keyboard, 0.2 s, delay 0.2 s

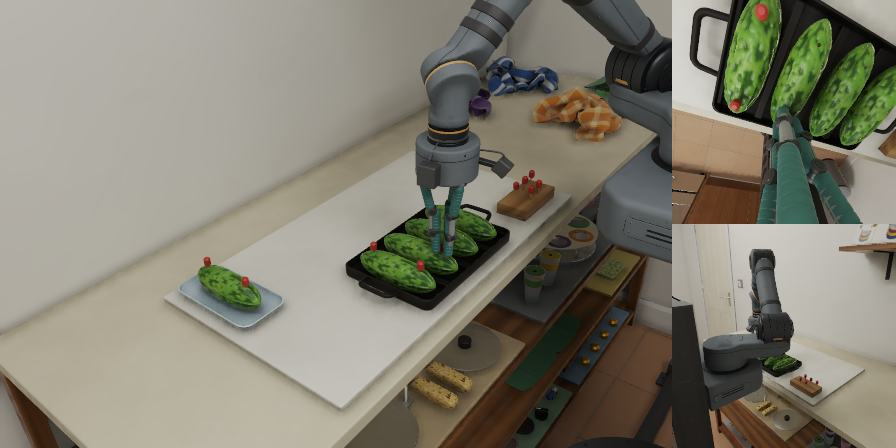R 151 593 916, 0 100 1, -40 -1 91, 11. Base. Camera 671, -3 51 86, 100 6 0

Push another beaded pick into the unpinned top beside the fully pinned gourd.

> a1 r2 x3
